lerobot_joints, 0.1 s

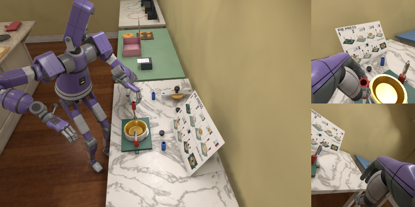R joints 60 106 -55 130 29 -21 70, 452 -357 1068, 42 6 -91, 90 12 42, 40, tips 15 20 124, 21 74 126, 4 74 125, -13 74 121. L joints 54 22 -35 132 8 -106 84, 485 69 1038, 29 -40 -87, -85 -52 -4, 20, tips 16 -28 124, 21 -62 126, 4 -64 125, -13 -56 122. Torso joints 469. Base. Camera 1238 -618 1920, -48 58 -66, 77 63 -1
{"right_j1.pos": 60.1, "right_j2.pos": 105.8, "right_j3.pos": -54.9, "right_j4.pos": 130.1, "right_j5.pos": 28.5, "right_j6.pos": -20.9, "right_j7.pos": 69.7, "right_grip.pos": 41, "right_thumb_x.pos": 14.8, "right_thumb_y.pos": 19.5, "right_thumb_z.pos": 124.4, "right_index_x.pos": 21.2, "right_index_y.pos": 74.2, "right_index_z.pos": 125.7, "right_middle_x.pos": 3.5, "right_middle_y.pos": 74.1, "right_middle_z.pos": 125.3, "right_ring_x.pos": -12.6, "right_ring_y.pos": 74.4, "right_ring_z.pos": 121.5, "left_j1.pos": 54.0, "left_j2.pos": 21.7, "left_j3.pos": -35.4, "left_j4.pos": 132.0, "left_j5.pos": 8.5, "left_j6.pos": -106.4, "left_j7.pos": 83.5, "left_grip.pos": 21, "left_thumb_x.pos": 16.1, "left_thumb_y.pos": -28.2, "left_thumb_z.pos": 124.0, "left_index_x.pos": 20.8, "left_index_y.pos": -62.4, "left_index_z.pos": 125.9, "left_middle_x.pos": 4.4, "left_middle_y.pos": -63.8, "left_middle_z.pos": 125.3, "left_ring_x.pos": -12.7, "left_ring_y.pos": -56.3, "left_ring_z.pos": 121.9, "t1.pos": 469.3, "forward.pos": 0.0, "left.pos": 0.0, "turn_left.pos": 0.0}

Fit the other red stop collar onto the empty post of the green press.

{"right_j1.pos": 60.1, "right_j2.pos": 105.7, "right_j3.pos": -54.9, "right_j4.pos": 130.1, "right_j5.pos": 28.5, "right_j6.pos": -20.9, "right_j7.pos": 69.7, "right_grip.pos": 41, "right_thumb_x.pos": 15.0, "right_thumb_y.pos": 19.3, "right_thumb_z.pos": 124.4, "right_index_x.pos": 21.1, "right_index_y.pos": 73.5, "right_index_z.pos": 125.7, "right_middle_x.pos": 3.6, "right_middle_y.pos": 74.2, "right_middle_z.pos": 125.3, "right_ring_x.pos": -12.6, "right_ring_y.pos": 74.2, "right_ring_z.pos": 121.4, "left_j1.pos": 50.3, "left_j2.pos": 23.5, "left_j3.pos": -37.1, "left_j4.pos": 130.8, "left_j5.pos": 6.3, "left_j6.pos": -101.2, "left_j7.pos": 85.0, "left_grip.pos": 6, "left_thumb_x.pos": 18.1, "left_thumb_y.pos": -40.2, "left_thumb_z.pos": 121.0, "left_index_x.pos": 20.7, "left_index_y.pos": -54.2, "left_index_z.pos": 123.0, "left_middle_x.pos": 4.6, "left_middle_y.pos": -60.1, "left_middle_z.pos": 124.1, "left_ring_x.pos": -12.7, "left_ring_y.pos": -56.3, "left_ring_z.pos": 121.9, "t1.pos": 469.3, "forward.pos": -0.1, "left.pos": 0.0, "turn_left.pos": 0.0}
